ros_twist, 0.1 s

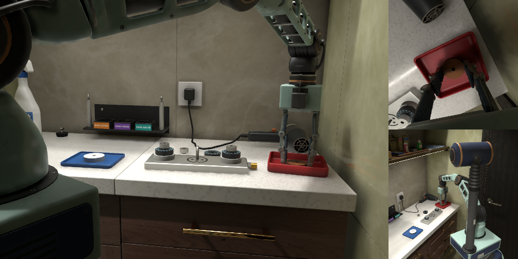R 699 -115 892, 0 -1 -100, 18 -98 1, 51. Base. Camera -93 -360 1107, 80 57 -19, 59 -81 2

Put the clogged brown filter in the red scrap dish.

twist: {linear: {x: 0.000, y: 0.000, z: 0.000}, angular: {x: 0.00, y: 0.00, z: 0.00}}
gripper: {position: 0.048}
cmd_vel: {linear: {x: 0.000, y: 0.000}, angular: {z: 0.00}}
